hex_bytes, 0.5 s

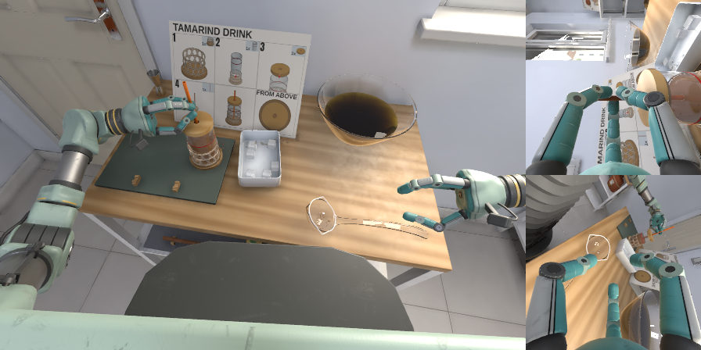R 300 462 255, -92 38 12, -7 -46 89, 55, tips 0 -35 147, 31 18 147, -31 18 147. L -178 421 480, 97 -1 26, 14 86 -49, 9, tips 0 13 146, 10 -5 146, -13 -7 147. Base. Head 3 56. Camera 628, 0 83 56, 100 0 0

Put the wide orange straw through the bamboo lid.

8008008008008008009DA8008008008008008008008008007F98087FA800800800FFF800800800800800800800800800800800800800800
